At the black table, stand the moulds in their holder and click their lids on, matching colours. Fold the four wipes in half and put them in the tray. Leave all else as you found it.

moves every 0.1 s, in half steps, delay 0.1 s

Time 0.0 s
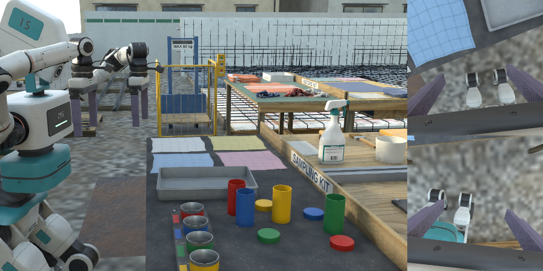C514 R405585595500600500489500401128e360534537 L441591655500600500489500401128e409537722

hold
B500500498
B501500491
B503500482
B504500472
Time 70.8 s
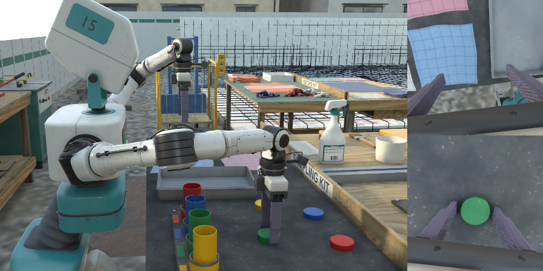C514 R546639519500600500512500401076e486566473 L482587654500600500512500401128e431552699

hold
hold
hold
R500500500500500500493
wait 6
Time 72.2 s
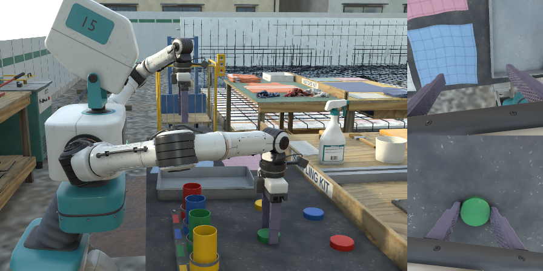C514 R546640518500600500512500401062e486566473 L482587654500600500512500401128e431552699

hold
R500498500500500500493
hold
hold
hold
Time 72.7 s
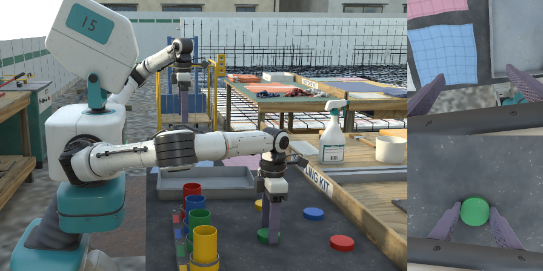C514 R546640518500600500512500401059e486566473 L482587654500600500512500401128e431552699

R498490500
R496476499
R493464497
R489458496
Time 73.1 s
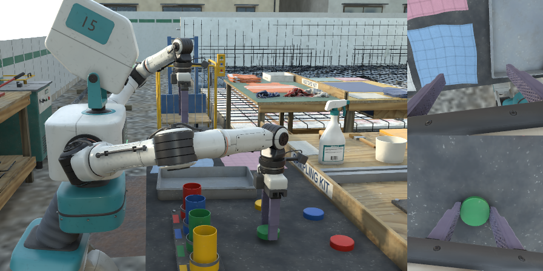C514 R545635518500600500512500401059e485564472 L482587654500600500512500401128e431552699

R485452495
R482450491
R480452490e482476489
R475454489
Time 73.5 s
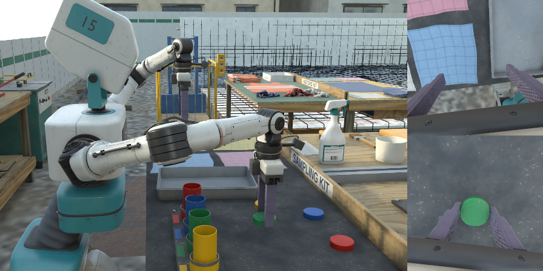C514 R541625516500600500512500401059e482560470 L482587654500600500512500401128e431552699

R471452485
R466452482
R464454481
R461458479
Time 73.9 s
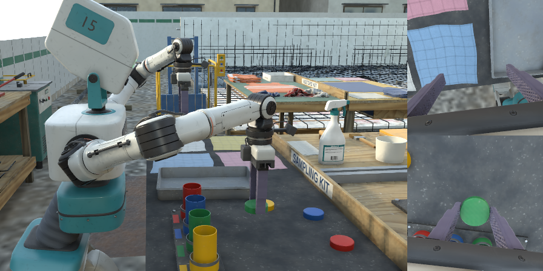C514 R534615513500600500512500401059e476557465 L482587654500600500512500401128e431552699

R457462480
R455470478
R455480478
R455488478
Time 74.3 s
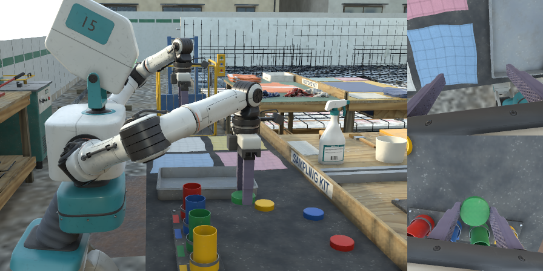C514 R526608509501600500512500401059e472556460 L482587654500600500512500401128e431552699

R453496479e466504470
R451500481
R449500481
R449502479
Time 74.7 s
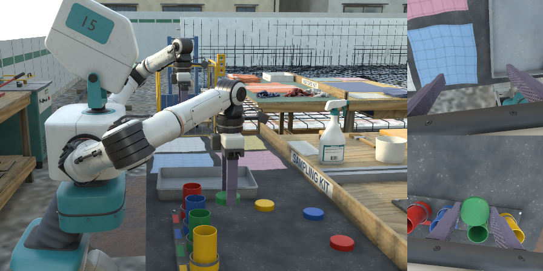C514 R514607504501600500512500401059e462559452 L482587654500600500512500401128e431552699

R449504479
R449506481
R456506484
R463506487
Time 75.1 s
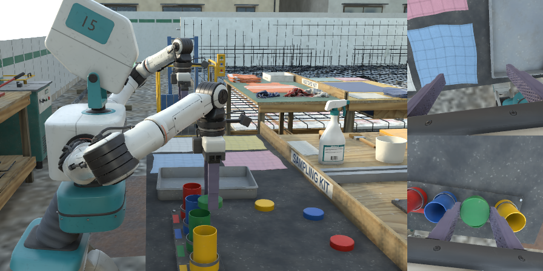C514 R503609500501600500512500401059e455564446 L482587654500600500512500401128e431552699

R473504489
R482504493
R491502498
hold
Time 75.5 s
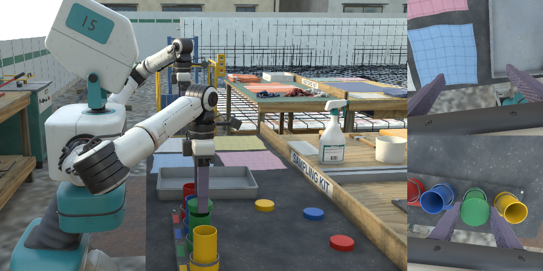C514 R499609498500600500512500401059e453567444 L482587654500600500512500401128e431552699

hold
R500500500
R500502500
R500504500
R500506500
R500506500
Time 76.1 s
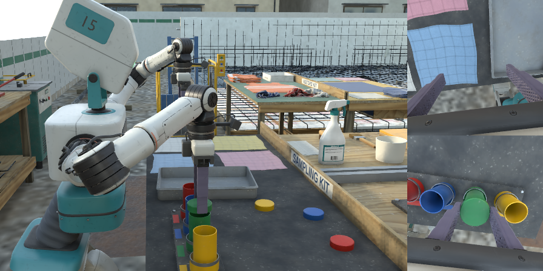C514 R499610498500600500512500401059e453567444 L482587654500600500512500401128e431552699

R500506500
R500506500
R500506500
R500504500
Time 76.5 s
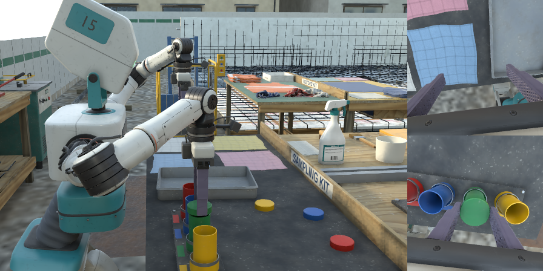C514 R499611498500600500512500401059e452567444 L482587654500600500512500401128e431552699

R500504500
R500506500
R500506500
R500506500
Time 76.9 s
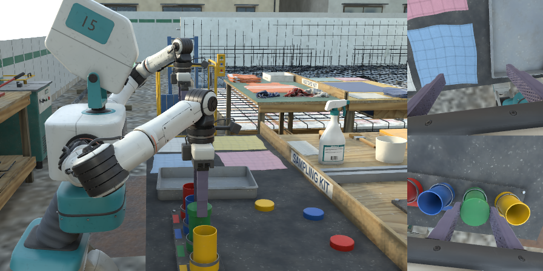C514 R499612498500600500512500401059e452568444 L482587654500600500512500401128e431552699

R500506500
R500506500
R500504500
R500504500
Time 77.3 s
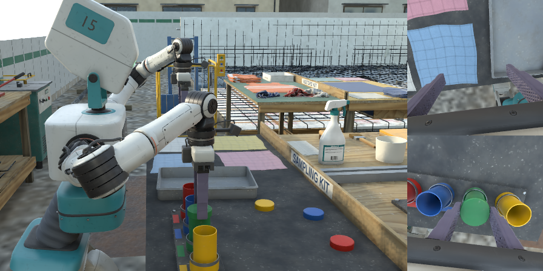C514 R499614498500600500512500401059e452568443 L482587654500600500512500401128e431552699

R500506500
R500506500
R500506500
R500506500
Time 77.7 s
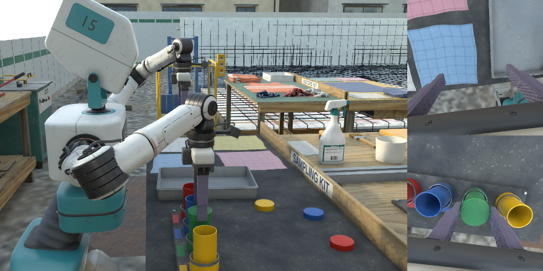C514 R499615498500600500512500401059e452569443 L482587654500600500512500401128e431552699

R500506500
R500504500
R500506500500498500500
R500510500
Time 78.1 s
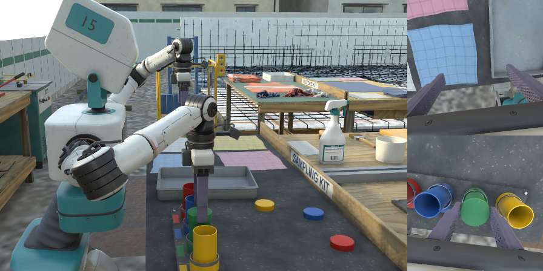C514 R499615498500600500512500401059e452569443 L482587654500600500512500401128e431552699

R500512500
R500500500
hold
hold
hold
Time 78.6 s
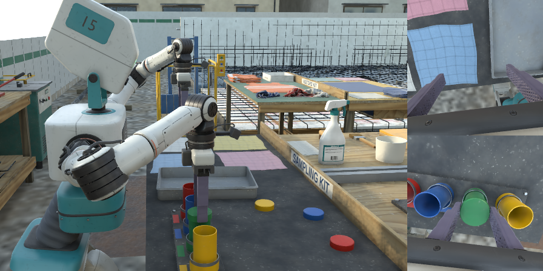C514 R499615498500600500513500401059e452569443 L482587654500600500512500401128e431552699

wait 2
R500502500
R500508500
R500514500
R500518500
R500520498
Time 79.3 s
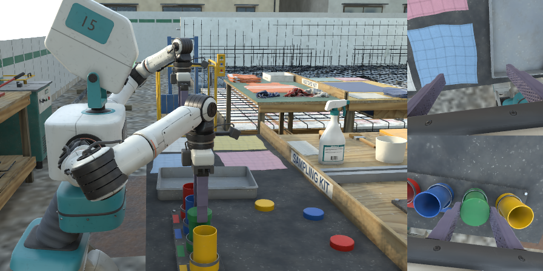C514 R499616498500600500513500401059e452569443 L481587655500600500512500401128e431552699

R500522498
R500524498
hold
R500526498
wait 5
R502504498500500500500
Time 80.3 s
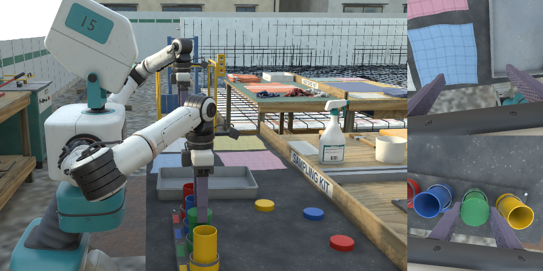C514 R499616498501600500513500401059e452570443 L481587655500600500512500401128e431552699

R500510498500500502500
R500516500
R500500500500500500500 L500500500
R498500500500500502500
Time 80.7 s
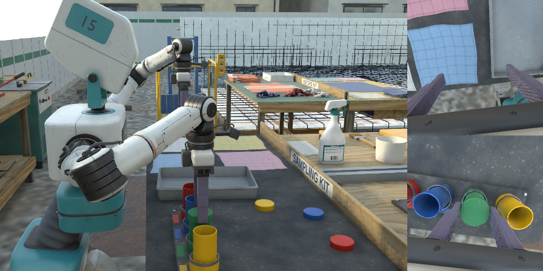C514 R499616498501600500513500401059e452570443 L482587654500600500512500401128e431552699

hold
hold
hold
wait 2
R500496500500502502500
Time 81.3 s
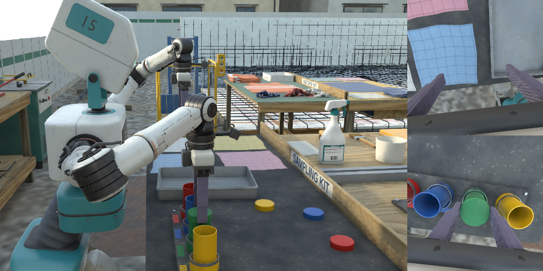C514 R499616498500600500513500401059e452570443 L482587654500600500512500401128e431552699

R500494500
R500492500
R500492500
R500492500
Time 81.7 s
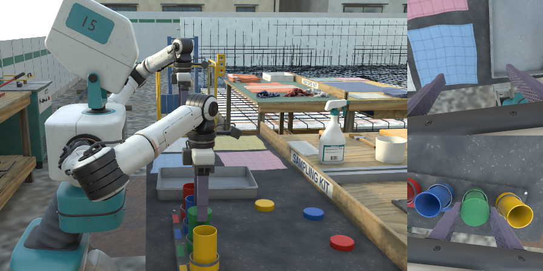C514 R499614498499600500512500401059e453569443 L482587654500600500512500401128e431552699

R500492500
hold
hold
hold
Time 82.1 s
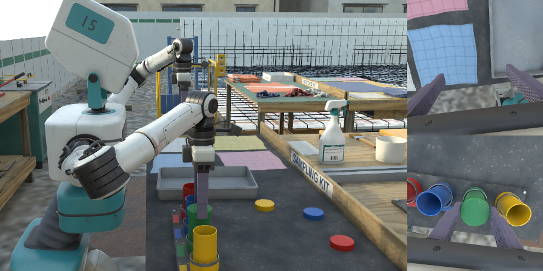C514 R499613498499600500512500401059e453569444 L482587654500600500512500401128e431552699

R500498500
R500494500
R500492500
R500492500500500498500
R500492500
